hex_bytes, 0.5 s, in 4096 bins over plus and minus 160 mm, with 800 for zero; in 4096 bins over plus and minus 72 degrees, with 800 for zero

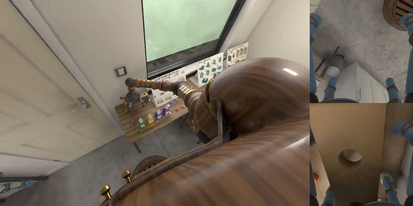R -204 890 601, 0 100 -9, 30 9 95, 171, tips 0 -95 179, 94 0 179, 0 96 179, -94 0 179. L -610 539 -94, 0 100 0, 82 0 57, 195, tips 0 110 179, 110 0 179, 0 -110 179, -110 0 179. Base. Head -35 55. Camera 1732, 0 82 57, 100 0 0

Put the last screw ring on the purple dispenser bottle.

9696438287FD7F38272188008008008008008008087EF80A800800800800800800800800800000800800800800800800800800800800800800800800800800800
